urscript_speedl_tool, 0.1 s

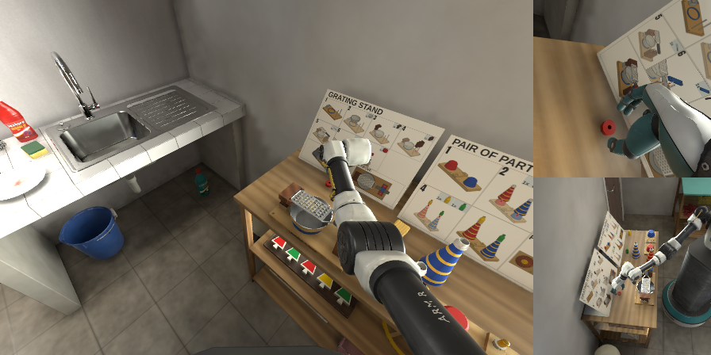R 242 602 620, 0 100 -1, 6 1 100, 48, tips 15 16 124, 24 78 126, 6 78 125, -10 40 66, -22 39 60. Base. Head -1 43. Camera 657, 0 70 71, 100 0 0

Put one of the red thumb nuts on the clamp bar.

speedl(in_tool([-0.003, 0.002, 0.075, 0.00, 0.00, 0.00]), a=5)
rq_move(134)
set_thumb([0.000, 0.031, 0.000])
set_index([0.000, -0.018, 0.000])
set_middle([0.000, -0.023, 0.000])
set_ring([0.000, 0.000, 0.000])
set_little([0.000, 0.000, 0.000])
set_base([0.000, 0.000, 0.00])
set_head([0.00, 0.00])
